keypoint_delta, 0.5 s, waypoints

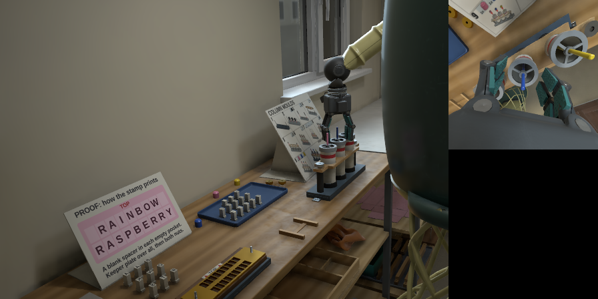R 366 385 1409, 0 100 0, 99 0 11, 68. Camera 558, -2 27 96, 100 8 0

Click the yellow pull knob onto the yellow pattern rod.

R460433490507501493494500507
